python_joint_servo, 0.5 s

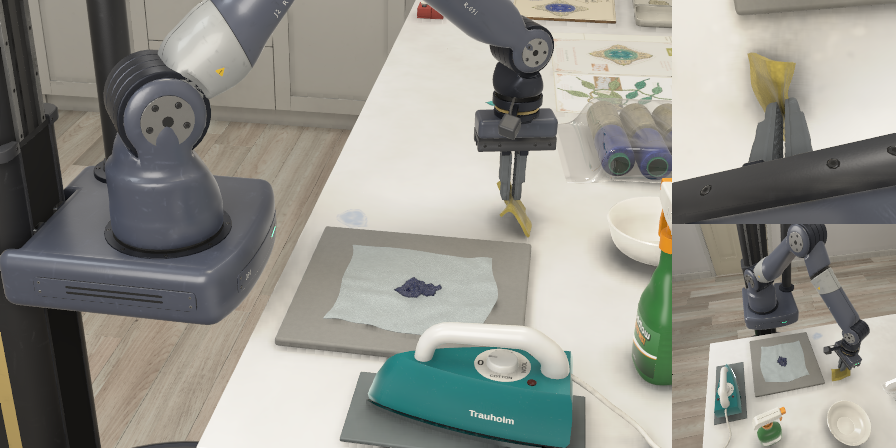R joints -33 52 77 0 50 110, 488 278 54, 0 0 -100, -97 -23 0, 6. Torso joints 463. Camera 528 -1145 747, -18 86 -47, 98 20 -1
arm.servo_j([-0.574, 0.909, 1.352, 0.004, 0.878, 1.915])
arm.gripper.move(0.006)
torso.move(0.463)

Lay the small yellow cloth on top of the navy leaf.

arm.servo_j([-0.563, 0.788, 1.439, -0.085, 0.985, 1.658])
arm.gripper.move(0.007)
